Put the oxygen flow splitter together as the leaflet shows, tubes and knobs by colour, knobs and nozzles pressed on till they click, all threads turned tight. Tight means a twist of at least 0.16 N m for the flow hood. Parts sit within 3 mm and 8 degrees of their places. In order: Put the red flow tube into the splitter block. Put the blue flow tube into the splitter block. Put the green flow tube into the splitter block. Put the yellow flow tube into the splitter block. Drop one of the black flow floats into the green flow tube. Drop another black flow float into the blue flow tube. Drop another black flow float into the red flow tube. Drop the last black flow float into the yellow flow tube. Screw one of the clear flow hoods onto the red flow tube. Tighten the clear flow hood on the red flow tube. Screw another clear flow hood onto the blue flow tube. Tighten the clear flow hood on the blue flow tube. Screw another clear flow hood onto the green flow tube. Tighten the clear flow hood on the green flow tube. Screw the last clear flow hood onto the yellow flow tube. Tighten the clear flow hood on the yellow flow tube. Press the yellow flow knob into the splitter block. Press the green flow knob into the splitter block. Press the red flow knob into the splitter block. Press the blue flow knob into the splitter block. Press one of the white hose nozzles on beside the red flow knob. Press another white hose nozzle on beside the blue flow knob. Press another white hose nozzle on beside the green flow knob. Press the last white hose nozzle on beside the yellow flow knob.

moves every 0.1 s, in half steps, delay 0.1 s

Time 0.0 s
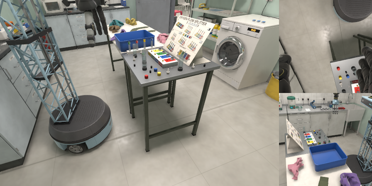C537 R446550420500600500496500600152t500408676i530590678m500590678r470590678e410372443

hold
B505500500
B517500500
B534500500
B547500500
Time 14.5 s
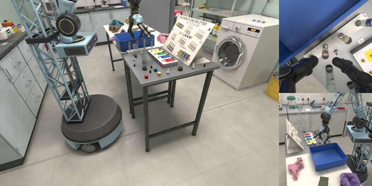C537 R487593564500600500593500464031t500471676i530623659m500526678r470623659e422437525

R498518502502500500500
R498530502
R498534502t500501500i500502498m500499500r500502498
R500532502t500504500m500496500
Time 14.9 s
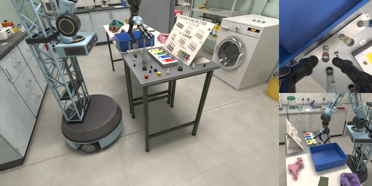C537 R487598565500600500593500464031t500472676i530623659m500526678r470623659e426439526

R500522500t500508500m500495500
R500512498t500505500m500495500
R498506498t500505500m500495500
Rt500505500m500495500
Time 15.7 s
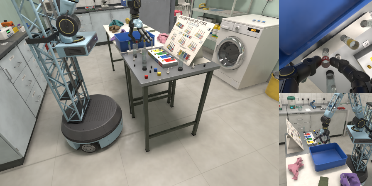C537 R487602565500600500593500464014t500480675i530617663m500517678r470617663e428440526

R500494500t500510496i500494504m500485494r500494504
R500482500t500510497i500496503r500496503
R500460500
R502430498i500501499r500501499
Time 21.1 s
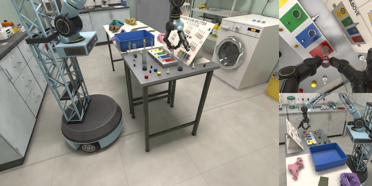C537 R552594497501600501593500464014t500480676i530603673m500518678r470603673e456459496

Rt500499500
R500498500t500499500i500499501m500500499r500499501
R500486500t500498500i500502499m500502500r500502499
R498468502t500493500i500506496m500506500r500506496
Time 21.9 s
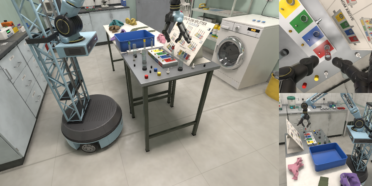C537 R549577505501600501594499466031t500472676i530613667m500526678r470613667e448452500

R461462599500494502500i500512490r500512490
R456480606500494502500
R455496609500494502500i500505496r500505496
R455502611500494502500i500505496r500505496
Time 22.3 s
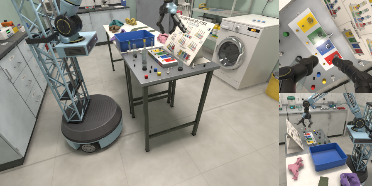C537 R541574523501600501595499469031t500472676i530621660m500526678r470621660e441447508

R457510610
R457514608500496500500i500501499r500501499
R457520608500494500500i500501499r500501499
R455522609500494502500e499500533
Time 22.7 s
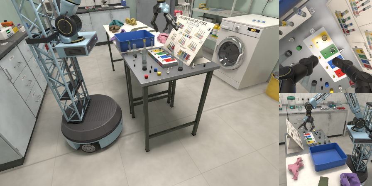C537 R533576546501600500596499472031t500472676i530623658m500526678r470623658e439445517

R457526608500494502500e503504532
R458532604500494500500r500502498
R460542602500494500500
R462552589500496502500
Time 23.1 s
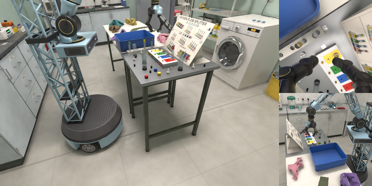C537 R523584570500600499597500476031t500472676i530623658m500526678r470623659e440446525

R475554561502496502500
R487548531502498500500r500503497
R495532509
R498516502
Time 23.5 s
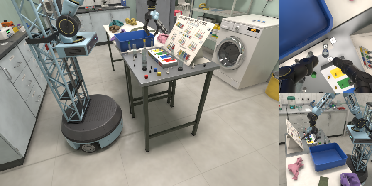C537 R520592576499600500597500477031t500472676i530623658m500526678r470623659e444449529

R500504500
hold
hold
R500510500
R500520498
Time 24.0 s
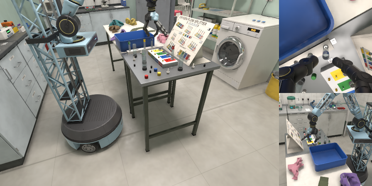C537 R520594576500600500597500477031t500472676i530623658m500526678r470622659e445450529

R502534498
R502536500t500502500m500499500r500502498
R500530500t500505500m500495500
R498520500t500505500
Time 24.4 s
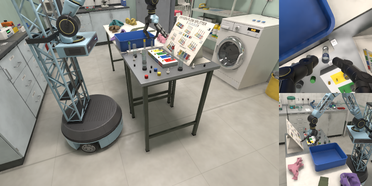C537 R520600576500600500597500478030t500472676i530623658m500526678r470622660e448452531

R500510498t500505500m500495500
R500506500t500505500m500495500
Rt500505500m500495500
Rt500502499i500501499m500498499
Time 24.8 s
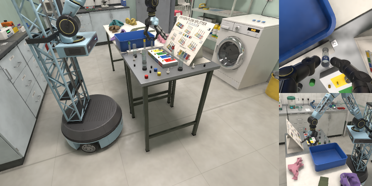C537 R520602576500600500597500477017t500479676i530623658m500519678r470621660e449453531

Rt500505498i500499500m500492497r500501499
Rt500509497i500495504m500486495r500497503
Rt500510496i500492506m500485494r500493505
R500492500i500493505m500485494r500492506
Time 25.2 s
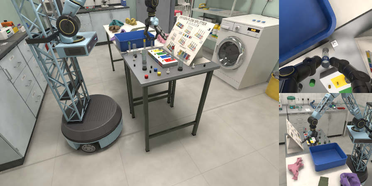C537 R520602576500600500597500477014t500480675i530617664m500517677r470619662e449453531

R500478498i500496503r500492506
R500452498i500499501r500492505
R502422498r500492505
R509408482
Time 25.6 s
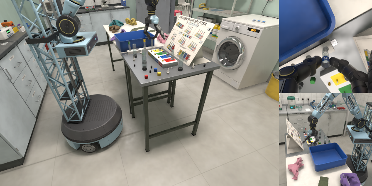C537 R520596576500600500597500477013t500481675i530608670m500517677r470608670e444449529

R521416454t500509497i500499500r500493504
R532440424
R541466404
R544486398i500495503r500496502e513504453
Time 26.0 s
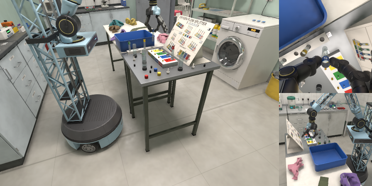C537 R525580565500600500597500477013t500481675i530607671m500517677r470601674e439445523

R546498393i500494504
R548502393
R546504393
R544508396i500501499r500498501
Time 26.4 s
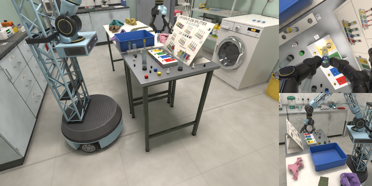C537 R534580544500600501597500478013t500481675i530602674m500517677r470598675e443447513

R546510393498500500500
R546516395
R545520400i500498501
R534528420
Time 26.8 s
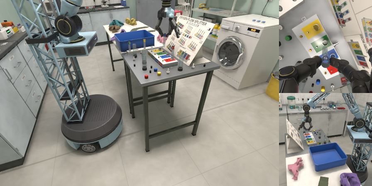C537 R544582522499600500597501478013t500481675i530603673m500517677r470597676e449452506

R520534450
R509534480
R501522496
hold
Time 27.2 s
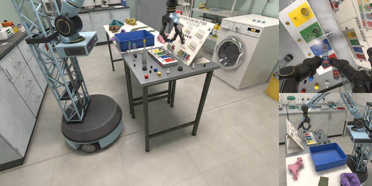C537 R548589513499600500597501478013t500481675i530600674m500517677r470597676e453455503

hold
hold
hold
R500502500
R498504500501500496500
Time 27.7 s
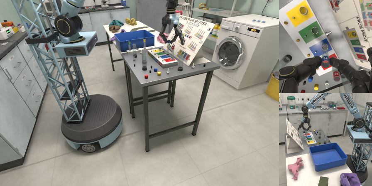C537 R547589513499600500597501478013t500481675i530600674m500517677r470597676e452455503

R494508501501500494500
R494508501501500494500
R498510502
R500512500
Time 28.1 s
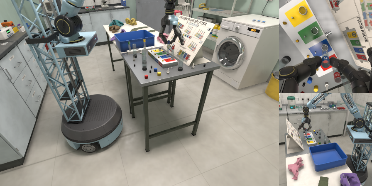C537 R547591513503600500597497478013t500481675i530600674m500517677r470597676e451454503

R498512500
R500498500
R500498500
R500500500
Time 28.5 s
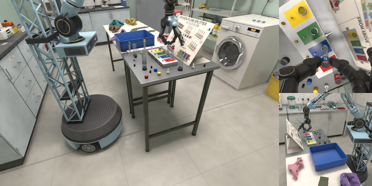C537 R547591513503600500597497478013t500480675i530600674m500517677r470597676e451454503

hold
hold
hold
R500496500
R500492500
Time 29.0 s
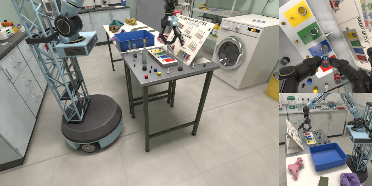C537 R547591513503600500597497478013t500480675i530600674m500517677r470597676e451454503

R500490500
R500492500
hold
hold
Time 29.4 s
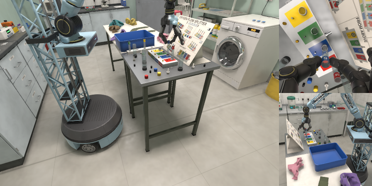C537 R547590514503600500597497478013t500480675i530600674m500517677r470597676e451454503

hold
R500502498
R498504498498500502500
R498508498
R500510500500500502500
R500512500
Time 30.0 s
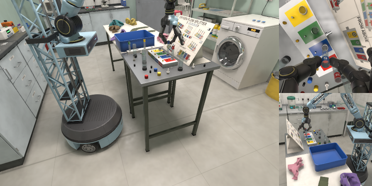C537 R547591513502600500597498478013t500480675i530600674m500517677r470597676e452454503

R500512500
R500510500
R500508500
R500506500
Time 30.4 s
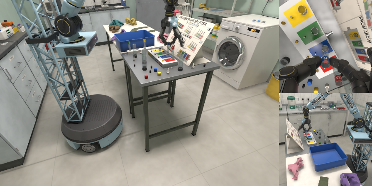C537 R547593513502600500597499478013t500480675i530600674m500517677r470597676e453455503

R500506500
R500504500
R500506500
R498506500
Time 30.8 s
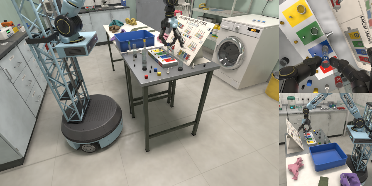C537 R547594513502600500597499478013t500480675i530600674m500517677r470597676e453456503

R498506500
R500500500
hold
R500500500
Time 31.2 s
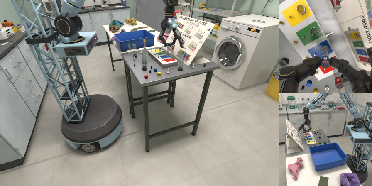C537 R547595513502600500597498478013t500480675i530600674m500517677r470597676e453456503

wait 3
Rt500506498i500499500m500491497
R500498500t500501500i500499500m500498500
Rt500499500i500501500m500501500
Ri500501500
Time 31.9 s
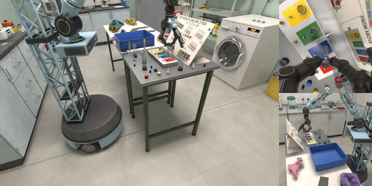C537 R547594513502600500597499478016t500479676i530601674m500519678r470597676e453456503

Rt500499499m500500499
R500498500t500499500m500500499
R498488500t500496500m500504500
R498472500t500493500i500511493m500507500r500513493
R491442506i500517488r500520488
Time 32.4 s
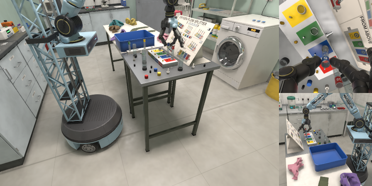C537 R547593513502600500597499478021t500477675i530601674m500521677r470597676e452454503

R480422511t500496500i500518488r500520487
R455418525i500514490m500501501r500515489
R433434539i500509493
R417456550r500506495
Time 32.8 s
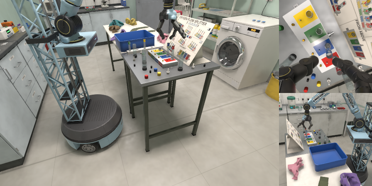C537 R540578517502600500597498478030t500472675i530621660m500526678r470620662e440446506

R410474555i500502498r500504497
R406488558501500504500
R404498558i500501498
R406504558i500503497
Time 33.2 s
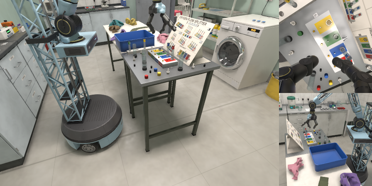C537 R522573528502600500597498477030t500472675i530622660m500526678r470623658e425438511

R406508558500502502500i500505496r500502498
R406512558i500503497
R406516556i500503497
R406520556501500504500
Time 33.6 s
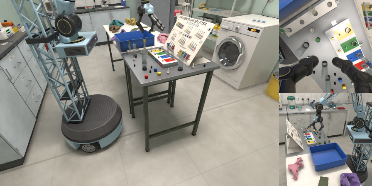C537 R500576541501600500597499476030t500472675i530624658m500526678r470623659e413434516

R406522556
R408526555
R409532553
R415542552500500502500
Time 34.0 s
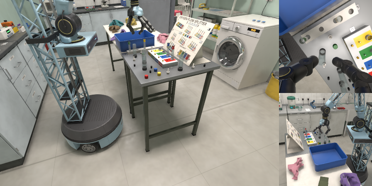C537 R484580551500600500597500476030t500472675i530625657m500526678r470623659e405431519

R426550544
R452550528
R476544514
R493528505
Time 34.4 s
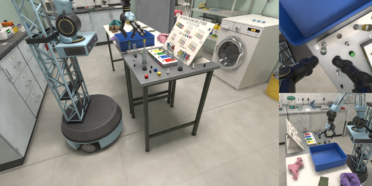C537 R470591559500600500597500476030t500472675i530625657m500526678r470623659e407432522

R498514500
hold
hold
hold
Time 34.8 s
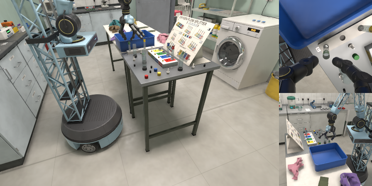C537 R470593559499600500597501476030t500472675i530625657m500526678r470623659e409433522

hold
R502510502500502500500
R502522502
R502532502
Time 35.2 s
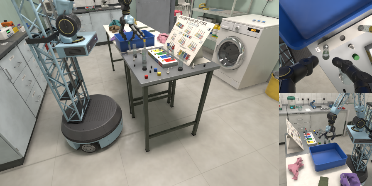C537 R471596559499600500597501476030t500472675i530625657m500526678r470623659e411433522

R500536500t500501501m500498500r500502498
R500530500t500504501m500495500
R500520500t500508500m500495500
R500510500t500505500m500495500
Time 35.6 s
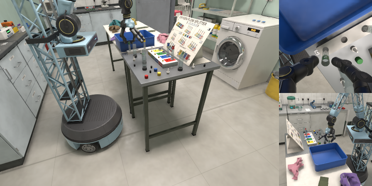C537 R471601559499600500597501476021t500476676i530625657m500521678r470622659e417435524

Rt500506500m500495500
Rt500502499m500497499
Rt500506498i500496503m500492497r500501499
Rt500509497i500493506m500486495r500497503
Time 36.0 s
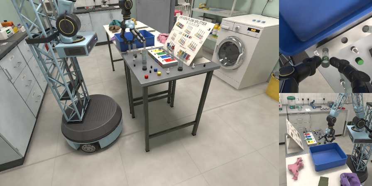C537 R471601559499600500597501476016t500479676i530624658m500518678r470622660e418435524

Rt500510496i500493506m500484494r500493506
Ri500492506r500491507
R500492498t500510496i500492506r500491506
R500480500i500492506r500493505
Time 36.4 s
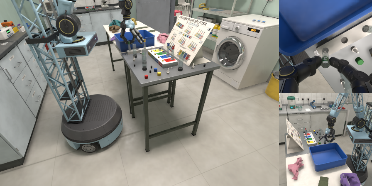C537 R471600559499600500597501476013t500481675i530613666m500517677r470611668e417435524

R500454500t500509497i500492505r500494504
R502424500i500492505r500492505
R517408491i500492505r500495503
R545414481i500492505r500496502
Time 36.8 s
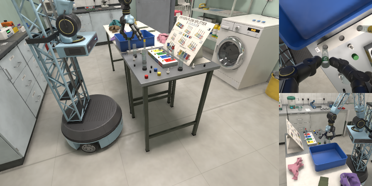C537 R473585558500600500597500476013t500480675i530604672m500517677r470604672e405431521

R576436469i500493504r500497501
R595460462
R604478457r500496502
R608488454i500498500r500495502e568518481
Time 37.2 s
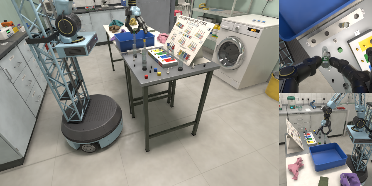C537 R489578552499600500597501476013t500480675i530598675m500517677r470601674e409432519

R608494454e571522478
R606496455i500498501r500496502
R606500457
R604502457
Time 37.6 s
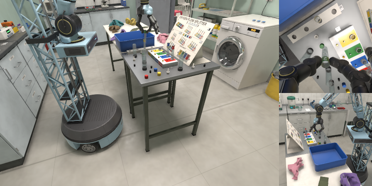C537 R511577543499600500597501476013t500480675i530596676m500517677r470596676e424437515

R606504457
R604508457
R601518457
R593534461
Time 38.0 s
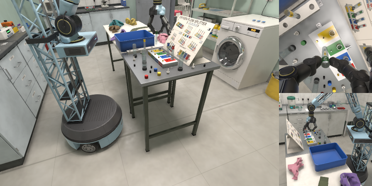C537 R532579534498600500597502476013t500480675i530596676m500517677r470595676e439445511

R570544470
R536548486
R510538496
R498522500
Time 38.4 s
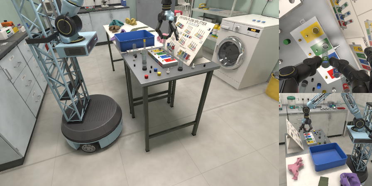C537 R542588530499600500597501476013t500480675i530596676m500517677r470595676e450452510

R500510500
hold
hold
hold
R498502502500500498500
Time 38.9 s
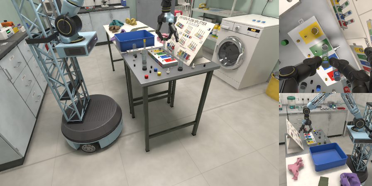C537 R542589530499600500597501476013t500480675i530596676m500517677r470595676e450452510

R494506503499500494500
R494508503499500492500
R496510501
R500510500
